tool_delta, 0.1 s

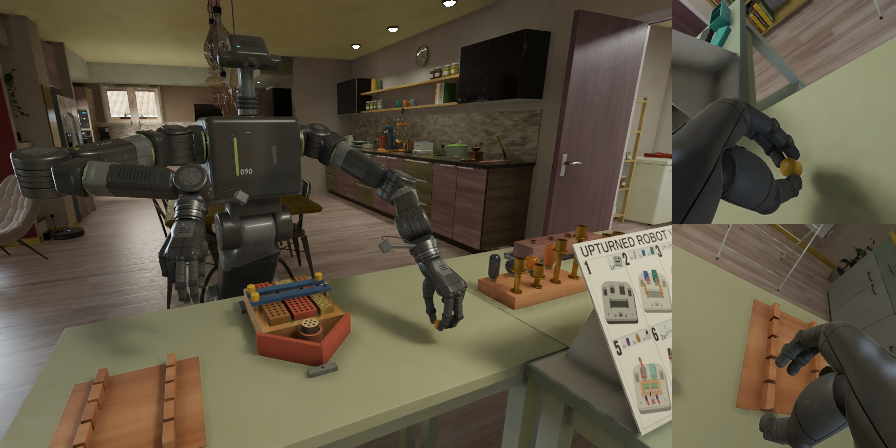R -283 310 663, -1 100 0, 8 0 -100, 50, tips 15 14 124, 24 79 125, 6 79 125, -10 40 66, -22 39 59. L 222 413 705, 1 100 0, -55 0 83, 12, tips 14 -31 124, 24 -57 125, 6 -58 125, -9 -40 59, -21 -39 54. Base. Camera 462, 0 26 97, 100 1 0

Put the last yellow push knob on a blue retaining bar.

R500500500500500500501t500500500m500499500r500500500l500500500 L518532464500500497488t502491498i499505498m500503498r499499498l500499498 B500500500
